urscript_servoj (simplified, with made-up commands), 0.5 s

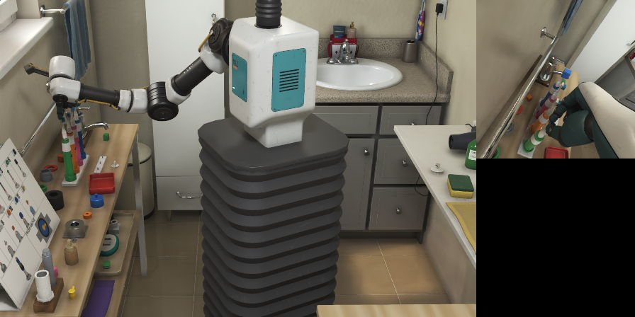R joints 25 37 82 -8 -109 103, 425 -590 258, 18 -12 -98, -48 -88 2, 0, tips 15 37 125, 16 55 125, 6 43 75, -10 40 66, -22 39 60. Torso joints 426. Base. Camera 745 1368 1040, -39 -81 -44, -90 44 0
servoj([0.4407, 0.6374, 1.4397, -0.1375, -1.9089, 1.8029])
rq_move(255)
set_thumb([0.015, 0.037, 0.125])
set_index([0.016, 0.055, 0.125])
set_middle([0.006, 0.043, 0.075])
set_ring([-0.010, 0.040, 0.066])
set_little([-0.022, 0.039, 0.060])
set_torso([0.426])
set_base([0.000, 0.000, 0.0000])

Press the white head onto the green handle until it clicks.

servoj([0.4239, 0.6236, 1.4033, -0.1405, -1.8634, 1.8214])
rq_move(254)
set_thumb([0.015, 0.038, 0.124])
set_index([0.016, 0.057, 0.126])
set_ring([-0.010, 0.041, 0.066])
set_little([-0.021, 0.039, 0.060])
